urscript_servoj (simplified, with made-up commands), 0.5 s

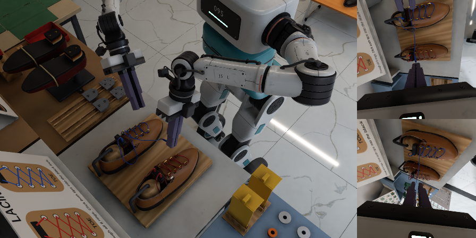R joints 89 25 -77 89 100 -59 134, 523 78 263, 15 68 -71, -92 -17 -36, 12. L joints 126 44 -117 110 92 -79 -16, 504 238 235, 34 15 -93, -91 -18 -36, 2. Torso joints 357. Base. Camera 737 679 1071, -29 -49 -82, -82 57 -4
right: servoj([1.5593, 0.4357, -1.3456, 1.5597, 1.7494, -1.0367, 2.3367])
right: rq_move(230)
left: servoj([2.2025, 0.7658, -2.0466, 1.9259, 1.6022, -1.3782, -0.2732])
left: rq_move(251)
set_torso([0.357])
set_base([0.000, 0.000, 0.0000])

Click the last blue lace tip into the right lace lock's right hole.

right: servoj([1.5703, 0.3974, -1.3512, 1.5526, 1.7313, -1.0302, 2.3726])
left: servoj([2.1547, 0.9701, -1.9717, 1.9813, 1.6778, -1.1340, -0.4381])
left: rq_move(255)
set_torso([0.358])
set_base([0.000, 0.000, 0.0002])
